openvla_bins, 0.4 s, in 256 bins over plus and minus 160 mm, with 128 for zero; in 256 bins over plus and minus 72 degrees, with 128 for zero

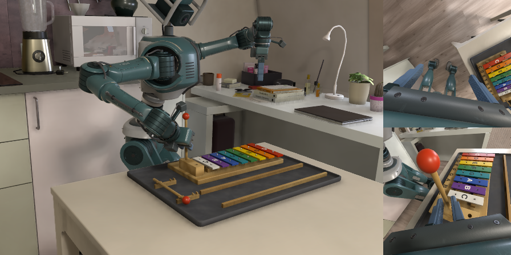R -19 59 1283, 36 35 87, 91 10 -41, 19. L 284 -214 1677, -2 97 26, -14 25 -96, 110. Base. Camera 1334, 2 -97 -26

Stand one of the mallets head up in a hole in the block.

128 128 128 128 128 128 0 128 128 128 128 128 128 255 128 128 128
